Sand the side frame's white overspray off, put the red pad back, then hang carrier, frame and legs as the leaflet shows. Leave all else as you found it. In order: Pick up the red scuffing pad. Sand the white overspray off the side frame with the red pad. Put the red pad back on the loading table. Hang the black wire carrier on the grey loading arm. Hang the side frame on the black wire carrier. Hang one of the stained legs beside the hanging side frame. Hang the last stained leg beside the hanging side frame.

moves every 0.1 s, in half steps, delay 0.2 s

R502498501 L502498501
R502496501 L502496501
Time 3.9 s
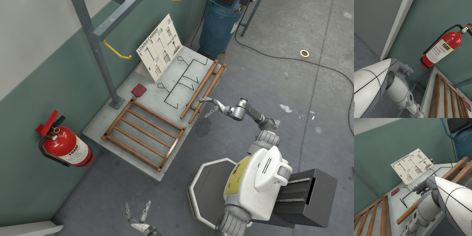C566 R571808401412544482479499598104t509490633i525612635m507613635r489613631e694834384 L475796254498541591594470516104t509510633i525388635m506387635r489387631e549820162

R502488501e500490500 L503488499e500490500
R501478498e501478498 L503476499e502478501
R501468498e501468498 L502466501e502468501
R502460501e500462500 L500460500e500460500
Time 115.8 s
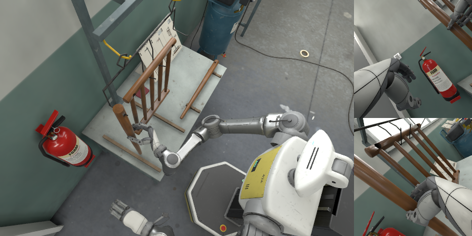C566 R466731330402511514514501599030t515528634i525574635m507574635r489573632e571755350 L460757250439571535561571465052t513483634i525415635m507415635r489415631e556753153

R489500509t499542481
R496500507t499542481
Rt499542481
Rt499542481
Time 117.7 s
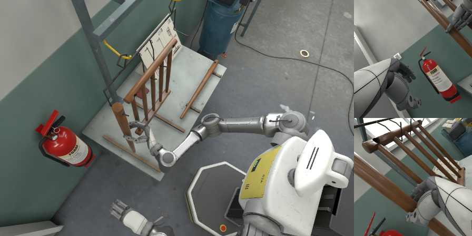C566 R462732331401509514514500599035t514525634i525576636m506575635r489574632e570754350 L460757250439571535561571465052t513483634i525415635m507415635r489415631e556753153

R506498502t499494500i500507500m500508500r500507500
R510498501t499491500i500510500m500510500r500509500
R520496498m500508500r500509500
R530496497i500503500m500503500
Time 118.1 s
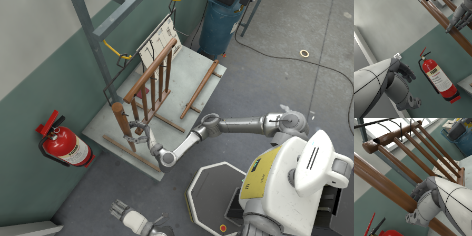C566 R463732331401509514514500599044t514521634i525581636m506581635r489579632e570754350 L460757250439571535561571465052t513483634i525415635m507415635r489415631e556753153

R544494495t500499500
R550494493e518516510
R550494493e516514509
R543494497e515512507
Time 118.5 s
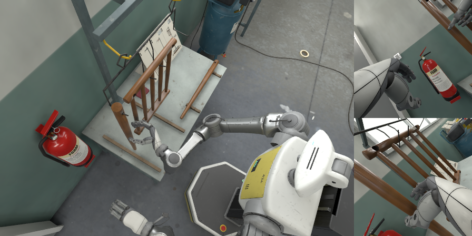C566 R471732330401509514514500599054t513516634i525586636m506586635r489586632e574758352 L460757250439571535561571465052t513483634i525415635m507415635r489415631e556753153

R530496499
R515496498
R507498498
hold
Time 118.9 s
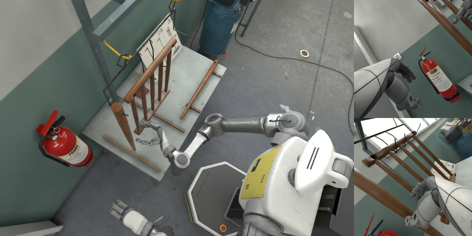C566 R478731329401509514514500599054t513516634i525586636m506586635r489586632e577760353 L460757250439571535561571465052t513483634i525415635m507415635r489415631e556753153

hold
hold
R517504520492500498500t501503500i500497500m500497500r500497500e518518497
R532512539485502493500t501510499i500494499e537536495
R546520561480504490500t500501500i500499500m500499500r500499500e549538505
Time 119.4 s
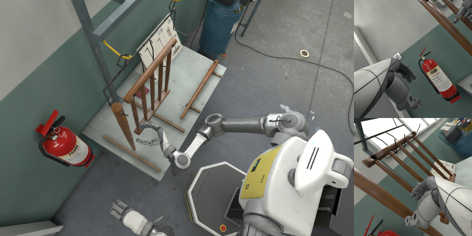C566 R478731329401509514514500599054t513516634i525586636m506586635r489586632e579761353 L460757250439571535561571465052t513483634i525415635m507415635r489415631e556753153

R556524574474506488500t500505500i500496500m500498500r500499500e553532517
R562528582473506487500t500497500i500501500m500499500e555530524
R562530584471506485500e554528523
R560530584473508487500e550524520
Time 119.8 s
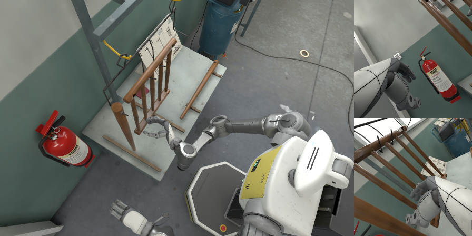C566 R488737343403520514517516597044t514521634i525581635m506583635r489584632e591769356 L460757250439571535561571465052t513483634i525415635m507415635r489415631e556753153

R560528584474510488500e551520518
R560530584474510488500e550518516
R559530586474512490500e547516517
R559530586475512492500
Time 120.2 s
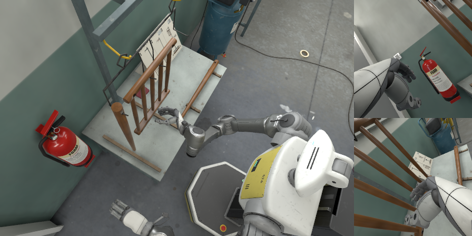C566 R501744361406532514525533591048t513519634i525583635m506582635r489583632e603774361 L460757250439571535561571465052t513483634i525415635m507415635r489415631e556753153

R558530583475512492500e541524483
R558532583475514492500
R560534584477516493500
R559534586477516493500e537508509
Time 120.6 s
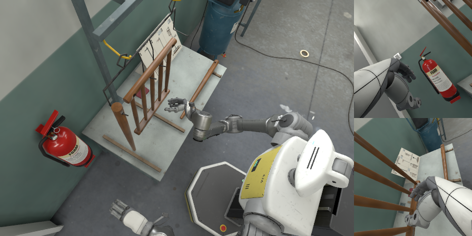C566 R514751380410541514534549581048t513519634i525583635m506582635r489583632e613779360 L460757250439571535561571465052t513483634i525415635m507415635r489415631e556753153

R558534583477516495500e534504513
R558536583478516495500e532504512
R558536581480516496500e530504511
R560538582480518496500e530502511
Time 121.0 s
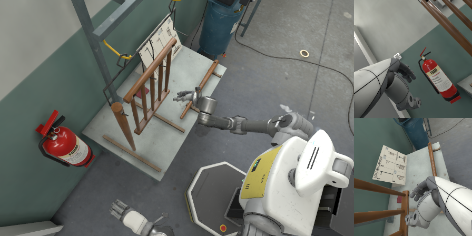C566 R525759396413546515543559568048t513519634i525583635m506582635r489583632e619780361 L460757250439571535561571465052t513483634i525415635m507415635r489415631e556753153

R561540580478518497500e526500510
R561542580478520497500e524500510
R560542577480520498500e522498511
R560544575480520498500e519498512
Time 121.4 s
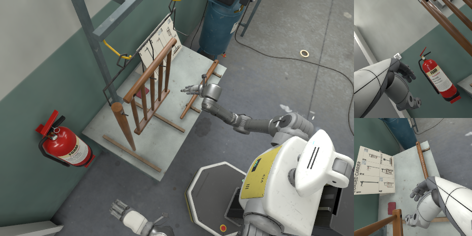C566 R539769416416552518553569550048t513519634i525583635m506582635r489583632e627781364 L460757250439571535561571465052t513483634i525415635m507415635r489415631e556753153

R563546572480522498500e517498512
R564548570480524498500e517498514
R564550570480524498500e515496513
R563552566480524496500e510494514
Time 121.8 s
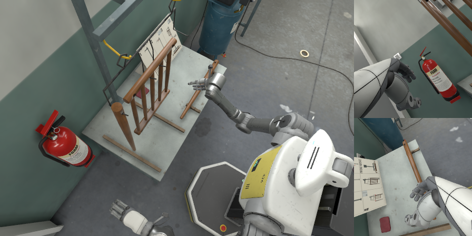C566 R552779432420556522560574529048t513519634i525583635m506582635r489583632e632781367 L460757250439571535561571465052t513483634i525415635m507415635r489415631e556753153

R564554564480524496500e510494514
R565558560480526498500e510494516
R566558556480528496500
R567560554480528496500
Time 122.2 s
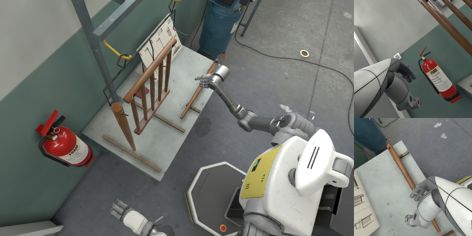C566 R566791447425561527564576506048t513519634i525583635m506582635r489583632e635779370 L460757250439571535561571465052t513483634i525415635m507415635r489415631e556753153

R565560552480528496500
R565560548481528494500
R563558541483528495500e505486525
R551546531487522496500
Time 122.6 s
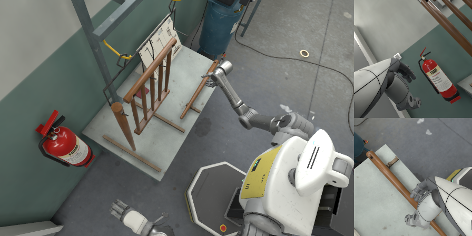C566 R580805459433567531565574481048t513519634i525583635m506582635r489583632e635777374 L460757250439571535561571465052t513483634i525415635m507415635r489415631e556753153

R535532522490516497500
R518514510
R506504502
hold
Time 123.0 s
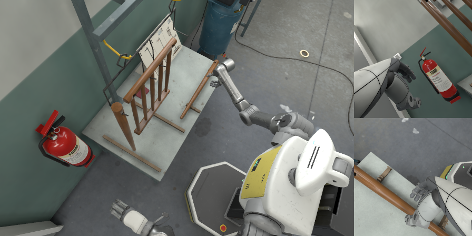C566 R590814465439572534563570465048t513519634i525583635m506582635r489583632e636775377 L460757250439571535561571465052t513483634i525415635m507415635r489415631e556753153

hold
hold
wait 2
R499498497
hold
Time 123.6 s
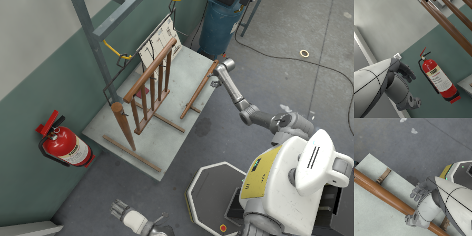C566 R590815465440572534563569465048t513519634i525583635m506582635r489583632e636775377 L460757250439571535561571465052t513483634i525415635m507415635r489415631e556753153

R500498500
hold
hold
R495514503495502494500
R485532508492502487500
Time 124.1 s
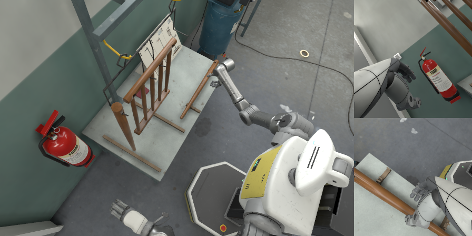C566 R590815465440572534563569465048t513519634i525583635m506582635r489583632e636775377 L460757250439571535561571465052t513483634i525415635m507415635r489415631e556753153

R475548513491500482500
R472556514489500482500
R477550514493500487500
R482540511498500493500
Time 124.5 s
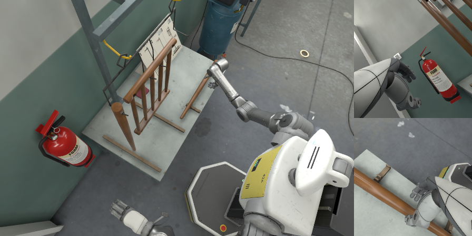C566 R585826468448581529570559459048t513519634i525583635m506582635r489583632e627770383 L460757250439571535561571465052t513483634i525415635m507415635r489415631e556753153

R485530508
R488522505
R493512502
hold
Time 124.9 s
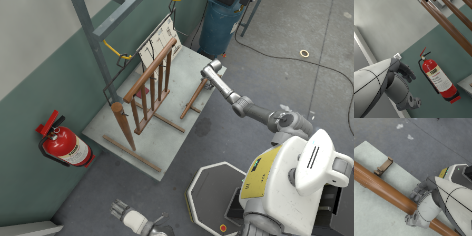C566 R582833470451583528572556459048t513519634i525583635m506582635r489583632e622766387 L460757250439571535561571465052t513483634i525415635m507415635r489415631e556753153

R502498501
hold
Rt500501500i500499500m500498500r500498500
R503498499t501505500i500495500m500495500r500494500
Rt501508500i500492500m500492500r500491500
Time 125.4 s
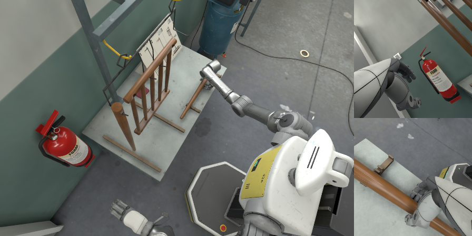C566 R581834470451583528572556459047t513519634i525583635m506582635r489583632e621766387 L460757250439571535561571465052t513483634i525415635m507415635r489415631e556753153

R503500497t502510500i500490500m500490500r500490500
Rt502510501i500490500m500495500r500494500
Rt500497500i500499500m500500499r500494500
Rt501516496i499494498m500496498r500496499
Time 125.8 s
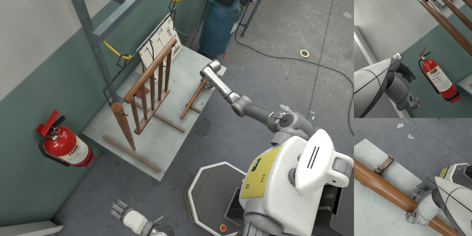C566 R582834470451583528572556459033t514525635i525573636m506573636r489573632e622766386 L460757250439571535561571465052t513483634i525415635m507415635r489415631e556753153

Rt503533488i498484494m500491496r500494498
R500498500t506546480i498477491m500487495r500492497
Rt505544481i498478492r500493498
R502494501t505544481i497477492m499486496
R500474500t505544481
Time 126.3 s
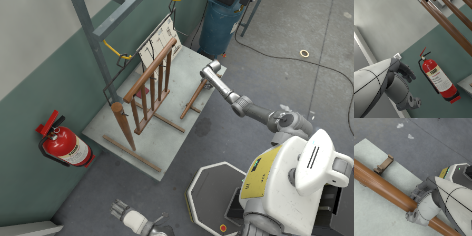C566 R582834470451583528572556459030t515526634i525572635m507572634r489572632e621766386 L460757250439571535561571465052t513483634i525415635m507415635r489415631e556753153

R497452501t505543481i497476491r500492497e507500504
R496432501503498503500t505543481m500485494e511502504
R495420496505492504500t505543481e513506498
R493426489513484506500t505543481e523516486
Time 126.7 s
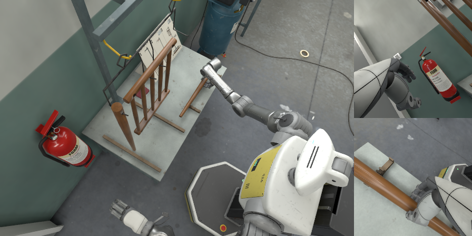C566 R581826470450582528572557460030t515527634i524573635m506573635r488572632e623767387 L460757251439571535561571464052t513483634i525415635m507415635r489415631e556753153

R492438485520476510500t505543481r500493498
R493444481523472514500t505543481
R491446481523472514500t505543481
R492448479523472514500t504543481
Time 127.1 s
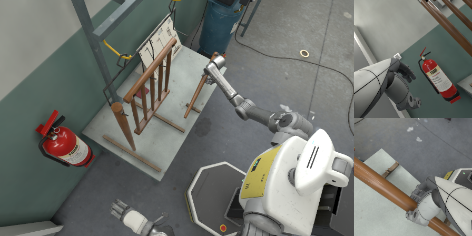C566 R579811467441575530572566479030t515527634i524573635m506573635r488572632e630772382 L460757250439571535561571465052t513483634i525415635m507415635r489415631e556753153

R491448481524472512500t504543481
R493448481526472512500t504543481
R493446481526472512500t504543481e543512482
R491446481524474512500t504543481e543508484
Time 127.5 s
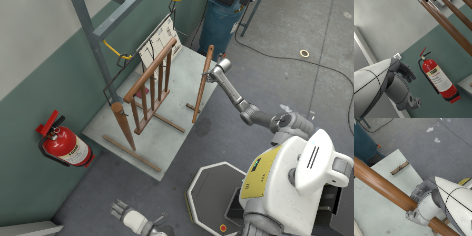C566 R576800463428564529568573507030t515527634i524573635m506573635r488572632e639777376 L460757250439571535561571465052t513483634i525415635m507415635r489415631e556753153

R491446481525474514500t504543481e540508485
R491446481525472514500t504543481
R492444479526472512500t504543481
R492442479526474512500t504543481
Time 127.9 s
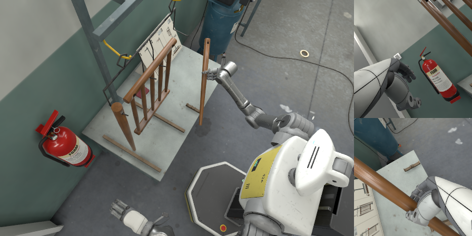C566 R574788459418552524557575534030t515527634i524573635m506573635r488572632e648778372 L460757250439571535561571465052t513483634i525415635m507415635r489415631e556753153

R491442481526474512500t504543481
R491442481526474512500t504543481
R491442481526472512500t504543481e536494499
R491442481526472512500t503543481e537492501
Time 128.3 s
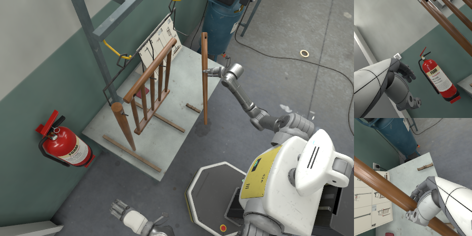C566 R571776454410541516542570558030t515527634i524573635m506573635r488572632e655779370 L460757250439571535561571465052t513483634i525415635m507415635r489415631e556753153

R490440478526474512500t503543481e534492504
R490438478525474514500t503543481
R490436480525474514500t503543481
R490434480525474514500t503543481
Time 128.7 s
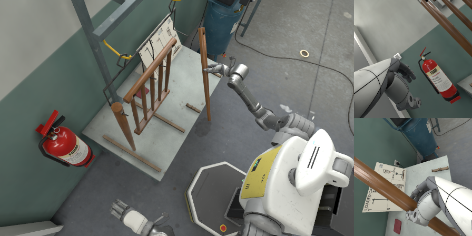C566 R568763449405531504522560577030t515527634i524573635m506573635r488572632e663777371 L460757250439571535561571465052t513483634i525415635m507415635r489415631e556753153

R490434480526474512500t503543481
R490434480526474512500t503543481
R490434478523474514500t503543481
R490432478523474514500t503543481
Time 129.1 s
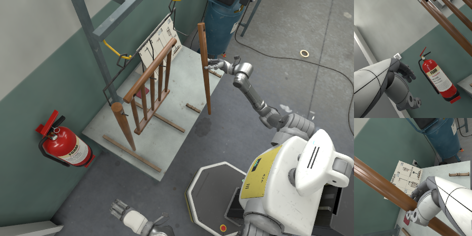C566 R565749444403523490501545590030t515527634i524573635m506573635r488572632e668774374 L460757250439571535561571465052t513483634i525415635m507415635r489415631e556753153

R490432480523474514500t503543481
R489434482523474514500t503543481
R491440482521478513500t503543481
R492450485516482509500t502543481
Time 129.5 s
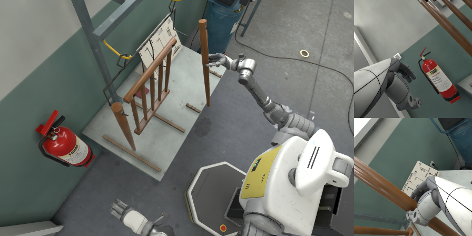C566 R562734439405517474479527594030t515527634i524573635m506573635r488572632e672769380 L460757250439571535561571465052t513483634i525415635m507415635r489415631e556753153

R495462490512486508500t502543481
R497478495t502543481
Rt502543481
Rt502543481m499485494
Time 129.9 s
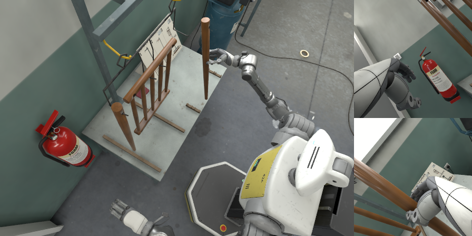C566 R561727437407514466468517593030t515527634i524573635m506573635r488572632e674765384 L460757251439571535561571465052t513483634i525415635m507415635r489415631e556753153

Rt502543481
R499498496t502543481r501493498
R490498480t502543481
R476496463502498501500t502543481
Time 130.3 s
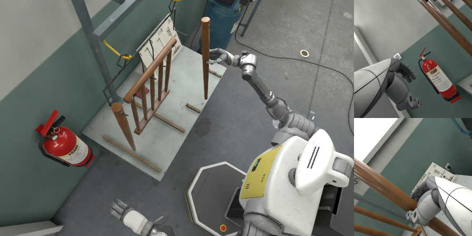C566 R560727437407514466468517593030t515527634i524573635m506572635r488572632e674765384 L460757251439571535561571465052t513483634i525415635m507415635r489415631e556753153

R463498451504498501500t502543481
R457498443t502543481
R457498443502498501500t501543481
R460498448t501543481
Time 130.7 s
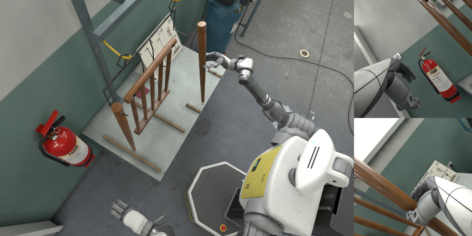C566 R553727427407514465468516593030t515527634i524573635m506572635r489572632e667770380 L460757250439571535561571465052t513483634i525415635m507415635r489415631e556753153

R463500470501498503500t501543481
R468502494t501543481
R477504507t501543481
R482504511t501543481
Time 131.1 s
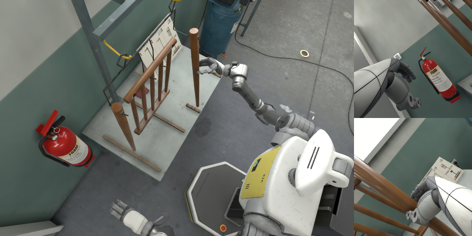C566 R544727421408514464466514593030t515527634i524573635m505572635r489572632e659774378 L460757250439571535561571465052t513483634i525415635m507415635r489415631e556753153

R482506511t501543481
R482506511t501543481
R482504511t501543481
R482504511t501542481
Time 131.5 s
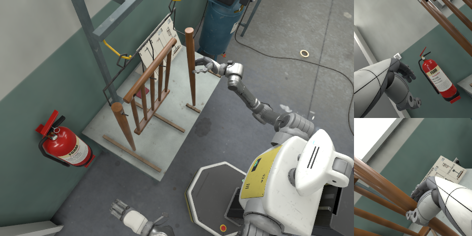C566 R540729423408514464466514593030t515527634i524573635m505572635r489572632e655774379 L460757250439571535561571465052t513483634i525415635m507415635r489415631e556753153

R479502512t500542481
R479500512502500501500t500542481
R482502511503500503500t500542482
R482502511504500508500t500542482
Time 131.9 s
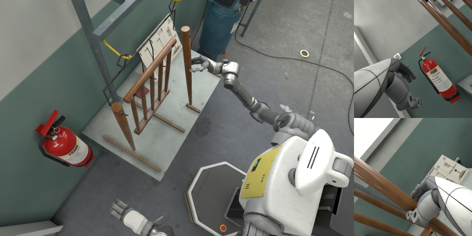C566 R535730426408514464466514593030t515527634i524573635m505572635r489572632e651773381 L460757250439571535561571465052t513483634i525415635m507415635r489415631e556753153

R480502510504502508500t500542482
R480502510504502508500t500543482
R480500510504500508500t500543482
R481500513504500508500t500542482
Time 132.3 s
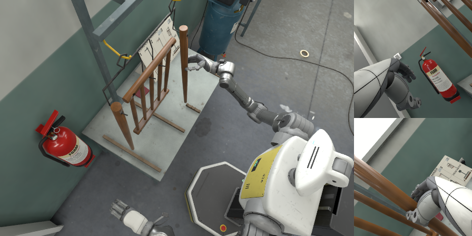C566 R530731429407510465466509594030t515527634i524573635m505572635r489572632e647774380 L460757250439571535561571465052t513483634i525415635m507415635r489415631e556753153

R481500513505500506500t500542482
R480500510503500505500t500542482
R480498510503500505500t500543482
R480498510504502508500t499543482
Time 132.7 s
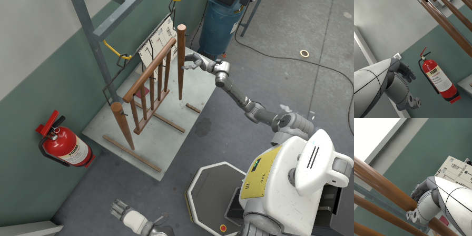C566 R525732432407507465465505594030t515527634i524573635m505572635r489572632e643774380 L460757250439571535561571465052t513483634i525415635m507415635r489415631e556753153

R482502511t499542482
R484502510501500503500t499542482
R492498506501500503500t499542482
R499498502t499543482r499494498
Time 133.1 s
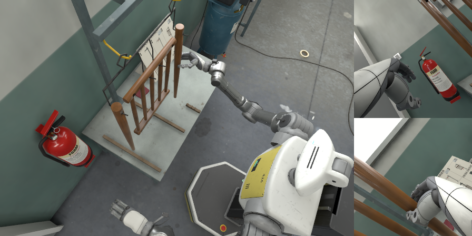C566 R521732434406504465465502594030t515527634i524573635m505572635r489572632e639773381 L460757250439571535561571465052t513483634i525415635m507415635r489415631e556753153

Rt499542482m500485494
Rt499542482
Rt499542482
Rt499543482
Rt498542482i499476492
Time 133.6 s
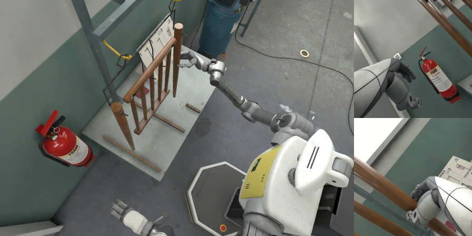C566 R520732434406504465465502594030t515527634i523573635m505572635r488571631e639773381 L460757250439571535561571465052t513483634i525415635m507415635r489415631e556753153

R503498499t500538486i499478493m501486495r501495499
Rt498518495i500490497m500494498r500498499
R503500499t500499500i499500500m499500500r499500500
Ri499501500m499501500r499500500
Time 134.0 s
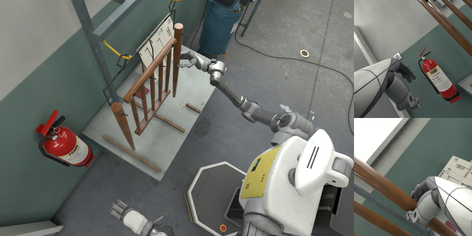C566 R520733434406504465465502594030t515527634i524573635m506572635r488572632e639774381 L460757250439571535561571465052t513483634i525415635m507415635r489415631e556753153

Ri499501500r500501500
Rt500501500i500501500m500501500r500502500
Rt500500499i500502500m500502500r500503500
Rt499496500i500506500m500506500r500506500
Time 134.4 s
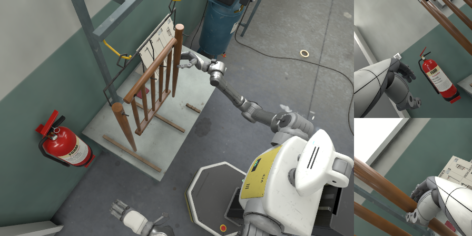C566 R520733434406504465465502594034t514524634i523575635m505574635r488573632e639774380 L460757250439571535561571465052t513483634i525415635m507415635r489415631e556753153

R506498502t499492500i501510500m501510500r501509500
R515498505t499492500i501510500m501510500r501510500
R525498508i501506500m501506500
R534496511t500498500i501501500
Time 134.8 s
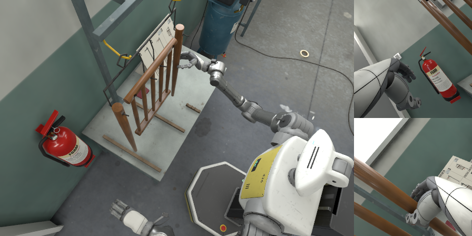C566 R521733435406504465465502594048t513518634i524583635m506582635r488581632e640773381 L460757250439571535561571465052t513483634i525415635m507415635r489415631e556753153

R543496516
R559496520501500498500i500499500
R572496525503500499500t500501500
R578504526508504494500e579476516
